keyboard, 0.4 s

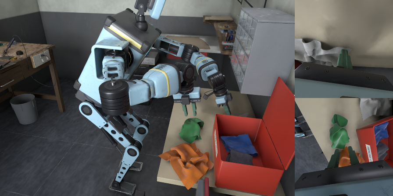R 194 530 812, 25 97 4, 92 -23 -32, 28. L 451 654 1003, 42 89 -17, 45 -4 89, 0. Base. Camera 672, 0 49 87, 100 0 0

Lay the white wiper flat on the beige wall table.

L> a1 r8 w4 k5 e3
